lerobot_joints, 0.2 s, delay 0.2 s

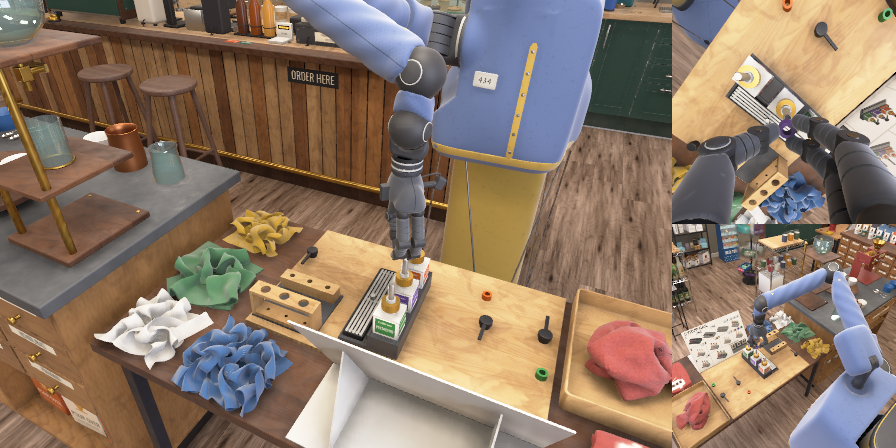R joints 117 26 -117 110 -68 16 132, 724 -76 211, 2 1 -100, 77 64 2, 10, tips 0 -17 176, 15 19 178, -15 13 178. Torso joints 644. Base. Camera 1486 165 803, -74 -38 -56, -45 89 -1
{"j1.pos": 116.7, "j2.pos": 26.0, "j3.pos": -117.0, "j4.pos": 109.7, "j5.pos": -67.6, "j6.pos": 16.0, "j7.pos": 132.0, "grip.pos": 7, "thumb_x.pos": 0.0, "thumb_y.pos": -16.6, "thumb_z.pos": 176.1, "index_x.pos": 15.2, "index_y.pos": 18.8, "index_z.pos": 178.5, "middle_x.pos": -15.2, "middle_y.pos": 13.0, "middle_z.pos": 177.5, "t1.pos": 644.1, "forward.pos": 0.0, "left.pos": 0.0, "turn_left.pos": 0.0}

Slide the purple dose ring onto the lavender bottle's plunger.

{"j1.pos": 116.5, "j2.pos": 25.9, "j3.pos": -116.7, "j4.pos": 110.5, "j5.pos": -67.3, "j6.pos": 15.3, "j7.pos": 132.9, "grip.pos": 0, "thumb_x.pos": 0.0, "thumb_y.pos": -10.6, "thumb_z.pos": 174.1, "index_x.pos": 15.2, "index_y.pos": 11.5, "index_z.pos": 175.9, "middle_x.pos": -15.2, "middle_y.pos": 10.6, "middle_z.pos": 176.6, "t1.pos": 644.1, "forward.pos": -0.1, "left.pos": -0.1, "turn_left.pos": 0.0}
